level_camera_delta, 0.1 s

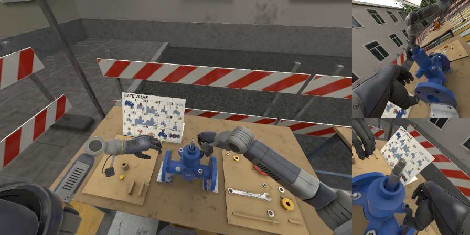R 125 558 350, -12 99 -4, -34 -1 94, 15, tips 18 25 107, 17 68 108, 7 44 74, -10 40 66, -21 39 60. L -102 547 318, 43 89 15, -84 45 -30, 40, tips 15 -19 124, 21 -74 125, 4 -74 125, -12 -75 122, -28 -77 109. Base. Camera 1490, 0 70 71, 100 0 0

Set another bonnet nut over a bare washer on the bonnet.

R505500502500503499499t500500500i500501499m500500500r500501499l500500500 L500500500500500500501t500500499i500500500m500500500r500500500l500500500 B500500500
